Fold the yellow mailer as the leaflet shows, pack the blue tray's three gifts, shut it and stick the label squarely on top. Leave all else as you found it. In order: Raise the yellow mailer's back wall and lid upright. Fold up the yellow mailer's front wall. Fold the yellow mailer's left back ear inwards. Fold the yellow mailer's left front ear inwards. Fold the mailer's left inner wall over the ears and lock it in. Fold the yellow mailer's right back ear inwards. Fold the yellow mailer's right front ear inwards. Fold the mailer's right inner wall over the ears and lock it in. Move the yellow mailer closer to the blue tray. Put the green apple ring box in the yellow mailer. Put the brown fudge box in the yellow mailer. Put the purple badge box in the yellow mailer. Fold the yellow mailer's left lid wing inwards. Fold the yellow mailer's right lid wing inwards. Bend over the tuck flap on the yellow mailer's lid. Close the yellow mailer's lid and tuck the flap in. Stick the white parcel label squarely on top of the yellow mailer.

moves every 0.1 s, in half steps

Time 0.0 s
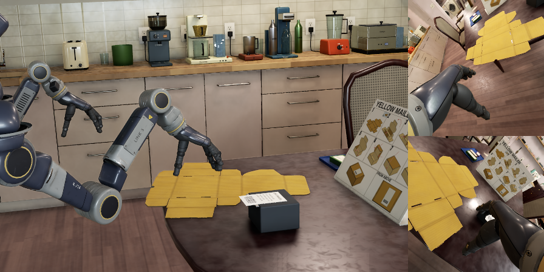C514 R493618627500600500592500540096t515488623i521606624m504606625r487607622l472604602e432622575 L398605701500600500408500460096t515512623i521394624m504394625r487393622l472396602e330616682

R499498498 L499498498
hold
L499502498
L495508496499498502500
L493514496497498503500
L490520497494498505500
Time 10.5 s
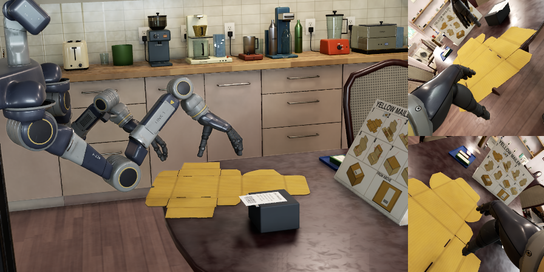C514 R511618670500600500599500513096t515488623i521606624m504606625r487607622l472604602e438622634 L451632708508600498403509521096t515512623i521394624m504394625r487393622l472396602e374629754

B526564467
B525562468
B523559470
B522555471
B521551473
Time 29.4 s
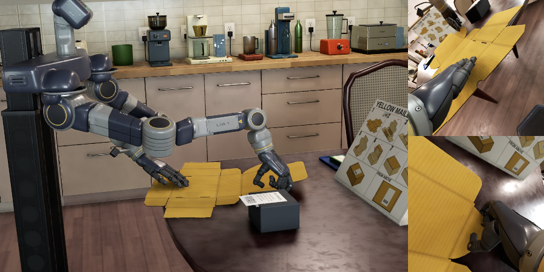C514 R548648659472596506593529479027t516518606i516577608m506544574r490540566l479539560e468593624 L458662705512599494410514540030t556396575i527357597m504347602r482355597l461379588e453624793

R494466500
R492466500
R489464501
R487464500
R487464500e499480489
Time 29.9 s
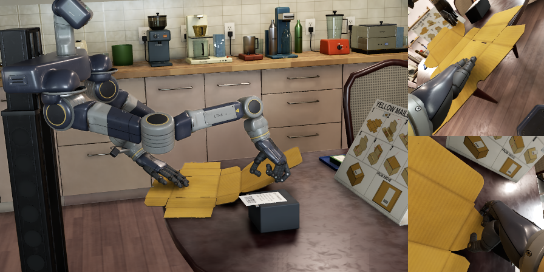C514 R545639660471596506593529479027t516518606i516577608m506544574r490540566l479539560e468590622 L458662705512599494410514540030t556396575i527357597m504346602r482355597l461379588e453624793

R485464500i499499499
R483464501
R482466503i500498499
R481466501
R479466502
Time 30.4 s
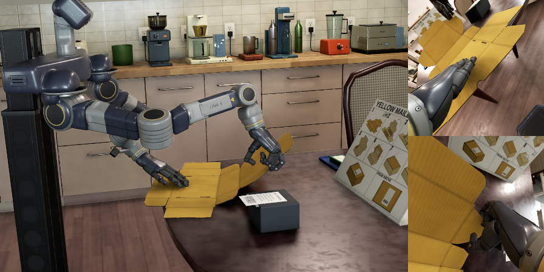C514 R541630660472596506593529479027t516518606i516576608m506544574r490540566l479539560e467586618 L458662705512599494410514540030t556396575i527357597m504346602r482355597l461379588e453624793

R477466502
R475466501 Lm500516516
R472464502
R468464503e494484486
R464464502e491478481 Lm500515515
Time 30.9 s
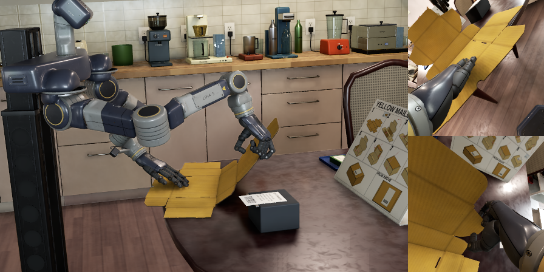C514 R534621660472596506593529479027t516518606i516576608m506544574r490540566l479539560e465583614 L458662705512599494410514540030t556396575i527357597m504346602r482355597l461379588e453624793

R462462503e489482480 Lm500516515
R460464503
R463468504 Lm500516514
R477482502 Lm500515514
Lm500515513
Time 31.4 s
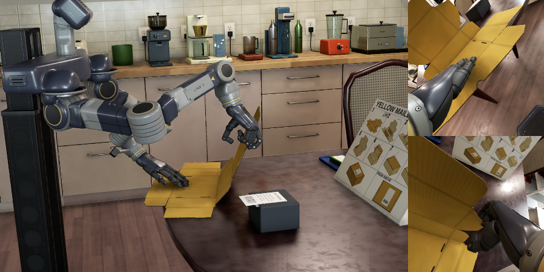C514 R525614661472596506593529479027t516518606i516576608m506544574r490540566l479539560e462580609 L458662705512599494410514540030t556396575i527357597m504346602r482355597l461379588e453625793

R500498500 Lm500516514
hold
hold
R464482502500494500500
R428464504500488500500
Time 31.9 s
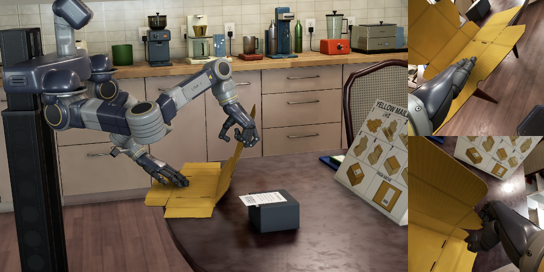C514 R521611661471596506594529482027t516518606i516576608m506544574r490540566l479539560e461580608 L458662705512599494410514540030t556396575i527357597m504347602r482355597l461379588e453625793

R412464503500480500500e473492463 Lm500516514
R412474503500476500500e468492459
R407494504501474498500e460490457
R401514504501474498500e455500454 Lm501517515
R397524503500474500500e456514458 Lm501516515
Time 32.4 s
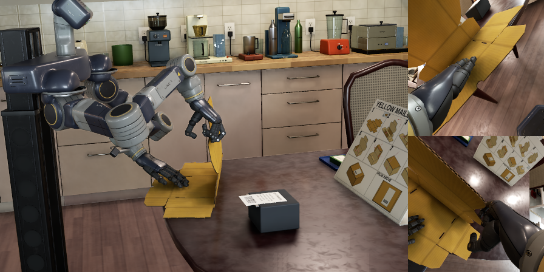C514 R495609662473596499596527504027t516518606i516576607m506544574r490540566l479539560e451578596 L458662705512599494409514540029t556396575i527357597m504347602r482355597l461379588e453624793

R397524503500472500500 Le502498499
R401530503500472500500 Lm500517516
R406540502500472500500 Lm500516515
R415548500500474500500
R425552501500476500500
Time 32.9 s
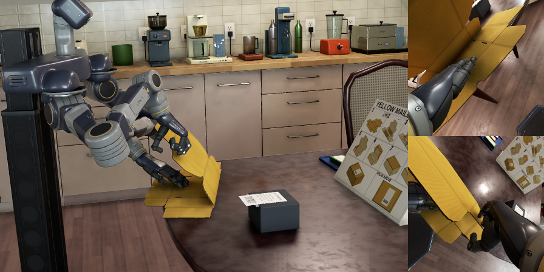C514 R470620662475597492592526528027t516518606i516576607m506544574r490540566l479539560e439588588 L458662705512599494409514540030t556396575i527357597m505347602r482355597l461379588e453624793

R443548502500482500500
R462540501500488500500i499500500
R470534502500490500500e474522490 L497514503
R472532502502492501500e471520492
R481520501
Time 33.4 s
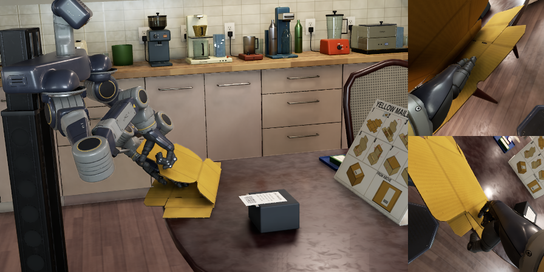C514 R460630663476597491589525538027t516518606i516576607m506544574r490540566l479539560e430596585 L458662705512599494409514540030t556396575i527357597m504347602r482355597l461379588e453624793

R494506500499498502500
hold
R500500500
Ri499500501
Lm500515514
hold
hold
Ri499501500
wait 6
R504496499
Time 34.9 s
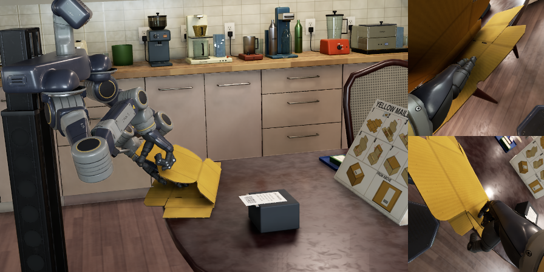C514 R460630663476597490589526538027t516518606i516576607m506544574r490540566l479539560e430597585 L458662705513599494409514540030t556396575i527357597m504347602r482355597l461379588e453624793

R532466499500504500500
R559436496500508500500i499501501
R578428498500510500500
R586434498500510500500e546446520
R592446498500512500500
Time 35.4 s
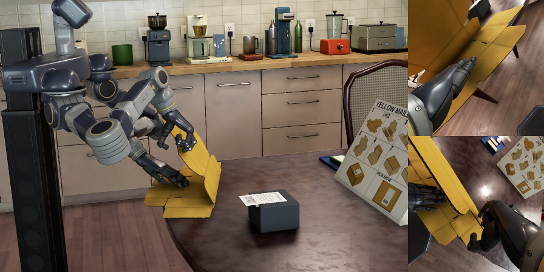C514 R479614661475597492591526531028t516518606i516577608m506544574r490540566l479539560e440587588 L458662705513599494409514540030t556396575i527357597m504347602r482355597l461379588e453624793

R597458495500512500500i500499500
R602474494500512500500
R606486495498512499500i500499499
R607502496498512499500e541484537
R602508492500512500500t499496503i499504502e534486533 L497512503
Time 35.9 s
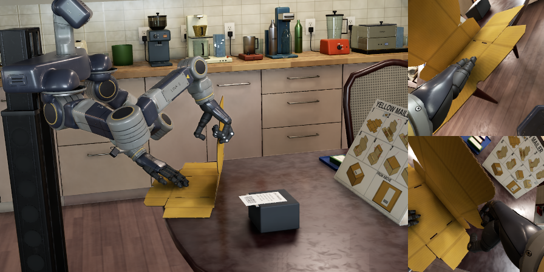C514 R507609660473596495594528520027t516518606i516576608m506544574r490540566l479539560e452580597 L458662705513599494409514540030t556396575i527357597m505347602r482355597l461379588e453623793

R578490483501510498500t499491511i499512515 L504502501
R545466475t500485516i499518517 L509488498
R501444475499494496500t499477513i500521510 L504462499
R468432480502482494500t499480505i501514501 L499440502m499511509
R450436487502470492500t501489500i501508499 L493432504m499501501
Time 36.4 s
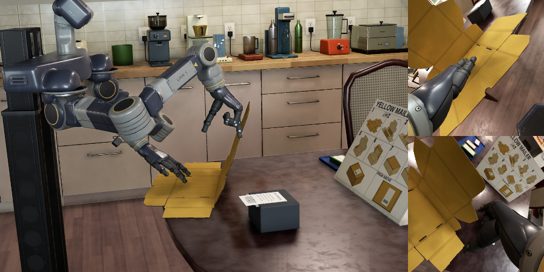C514 R512597655476597494593525526067t514491624i515603625m506544574r490540566l479539560e453575598 L459652705509600496409510540022t556396575i527357597m504362616r482355597l461379588e454624790

R443448496502464492500t501495499e474490476 L488440507m500491493
R452468501502464492500i500503499e477500479 L490464505m500489491
R465488505504464493500e484514485 Lm500492492
R475506507504462495500 Lm500495494l500501500
R479516506502462494500 Lm500496495
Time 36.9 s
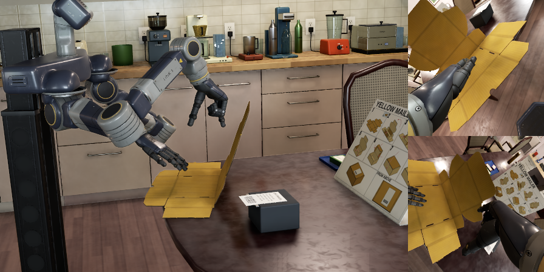C514 R502593655486598490580517558071t515488623i515605624m506544574r490540566l479539560e447576593 L458646706508600496409508541029t556396575i527357597m504349604r482355597l461380589e456626786

R479518506504462493500
R479518506504464493500 Ll499496495
R479520506502464492500
R481522507502462492500
R481536509504462493500e487542496
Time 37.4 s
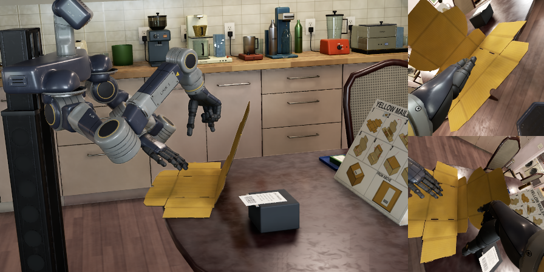C514 R497599657497599490555510583072t515488623i515605624m506544574r490540566l479539560e445587592 L458646706508600496409509541029t556396575i527357597m504347602r482355597l461380589e456626786

R482554511504464493500e482550497
R482576513504464493500e479566502
R482594518502462492500e477576508
R484602520502462492500e472578511
R484598520504466493500e469570512
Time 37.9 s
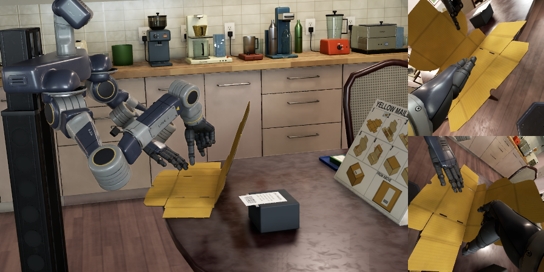C514 R493622661507600493524505597072t515488623i515605624m506544574r490540566l479539560e438604592 L458646706508600496409509541029t556396575i527357597m504347602r482355597l461380588e456626786

R488568513504476495500
R494534507501488496500
R497512503
hold
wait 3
Lt503502501i499501502m500501501
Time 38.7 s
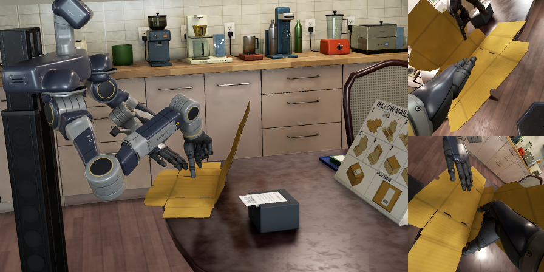C514 R493630663510599495516503599071t515488623i515605624m506544574r490540566l479539560e435611594 L458646706508600496409509541029t556396575i527357597m504347602r482355597l461380588e456626786

Lt519519511i496509510m499518514r500508508l500501500
Lt521547530i492523520m499571521r502548524l502519512
Lt499575544i491531522m501600489r506590505l511560510
Lt456588539i493522514m503580458r507588464l517576481
Lt446568520i497516507m502535457r504550447l513554460
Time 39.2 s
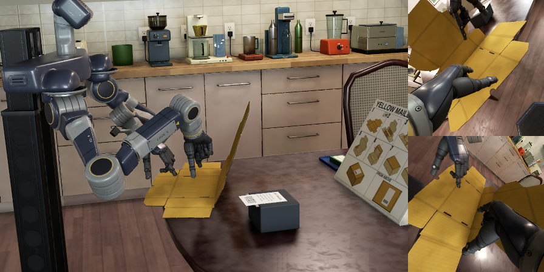C514 R493629663510599495516503599071t515488623i515605624m506544574r490540566l479539560e435611594 L458646706508600496409509541039t560472621i517386621m505449598r488447602l469443598e456626786

Lt458535504m501507480l510518466
Lt480518497m500502493l504501486
Lt490508497m500500495l501500495
Lr500500499l501500498
Ll501500498
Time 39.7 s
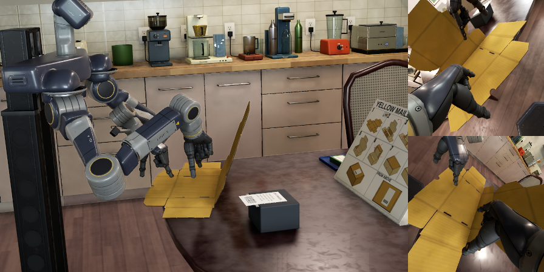C514 R493629663510599495516503599071t515488623i515605624m506544574r490540566l479539560e435611594 L458646706508600496409509541069t516511623i516399625m506456574r490460567l479461562e456626786

Ll501500498
Ll500500498
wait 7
R498498499
R498490499e502490501 L498492499e504488499
R498474501e502476501 L498476499e504474499
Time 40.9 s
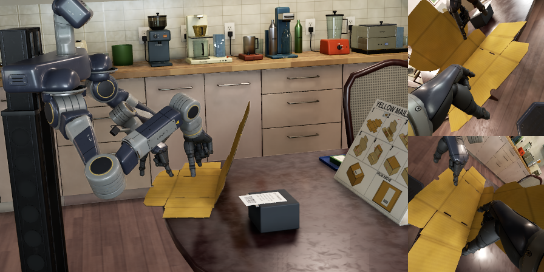C514 R493628662510599495516503599071t515488623i515605624m506544574r490540566l479539560e435611594 L458644705508600496409508541070t515512623i516399625m506456574r490460566l478461560e456625786

R498462501e502462501 L499460502e502462501
R498456501e502458501 L498456501e500460500
R498460501e502460501 L498460501e499460502
R498472501e499470502 L498472499e499466504
hold
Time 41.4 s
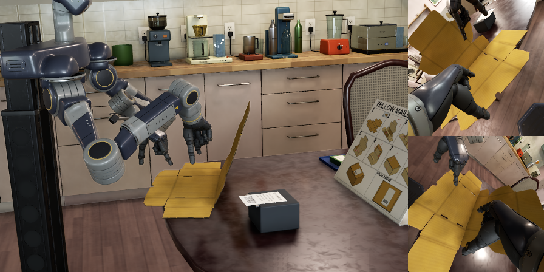C514 R492618663510599495516503599071t515488623i515605624m506544574r490540566l479539560e435601594 L458635705508600496409509541070t515512623i516399625m506456574r490460566l478461560e457615786

hold
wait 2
L498498501
hold
hold
B493501498
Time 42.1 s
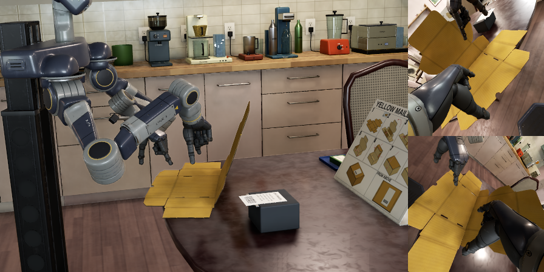C514 R492619662510599495516503599071t515488623i515605624m506544574r490540566l479539560e435601594 L458635706508600496409509541070t515512623i516399625m506456574r490460566l478461560e457614786

B480503494
B469506491
R489492503 B468506490
B478504493
hold
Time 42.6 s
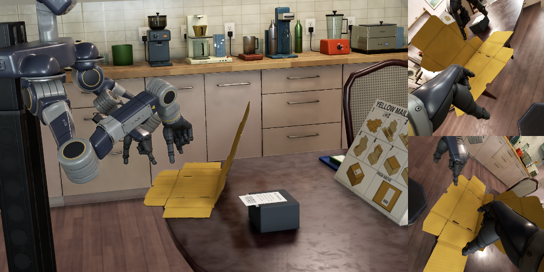C514 R477618663510599495519503598071t515488623i515605624m506544574r490540566l479539560e419601596 L443634707508600496410509543070t515512623i516399625m506456574r490460566l478461560e446614787

hold
hold
hold
hold
hold
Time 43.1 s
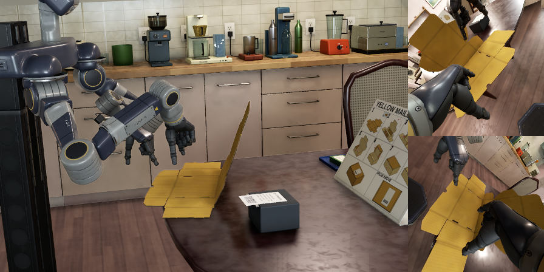C514 R479619663509599495519503598071t515488623i515605624m506544574r490540566l479539560e420600596 L445635707508600496410509543070t515512623i516398625m506456574r490460566l478461560e446614787

hold
hold
hold
hold
hold
